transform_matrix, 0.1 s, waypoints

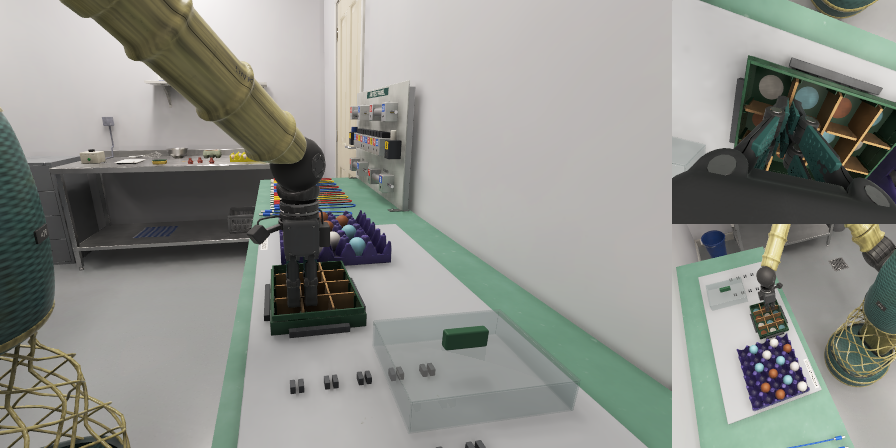R 667 -333 50, 0 -1 -100, 20 98 -1, 2. Base. Camera 521 -870 355, 35 89 -30, 93 -36 0
matrix: -0.980 0.200 -0.001 0.667 0.200 0.980 -0.005 -0.333 0.000 -0.005 -1.000 0.050; gripper: 0.002
base: 0.000 0.000 0.000

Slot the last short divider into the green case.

matrix: -0.980 0.201 -0.002 0.667 0.201 0.980 0.001 -0.333 0.002 0.001 -1.000 0.050; gripper: 0.024
